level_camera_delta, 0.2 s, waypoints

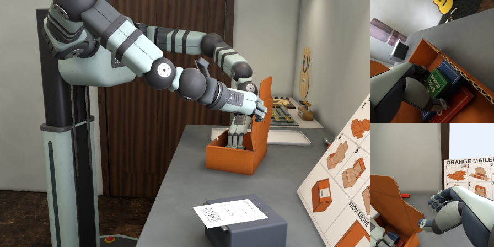R 159 189 875, 31 56 76, 94 -8 -33, 36, tips 12 15 104, 17 64 105, 3 64 105, -11 64 102. L 163 362 1059, 6 100 -2, 40 0 92, 51, tips 13 -8 105, 17 -71 106, 3 -72 105, -10 -71 102. Base. Camera 390, 0 25 97, 100 -1 0

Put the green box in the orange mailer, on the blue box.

R500500500t500500500m500499500r500500500 L505499498500500500485t500487499i500508500m500504500r500501500 B500500500
